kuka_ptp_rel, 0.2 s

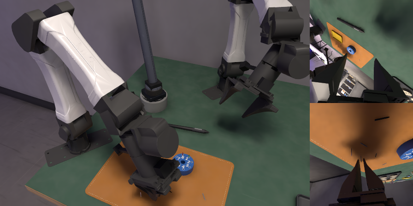R joints 22 -7 135 23 90 0, 334 -188 24, 44 19 -88, -38 93 1, 12. L joints 24 -7 115 56 57 -12, 263 115 119, -1 -59 -81, 65 61 -45, 75. Camera 620 -337 567, -69 38 -62, 50 87 -2

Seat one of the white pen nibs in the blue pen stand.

R: GRIP(7.6)
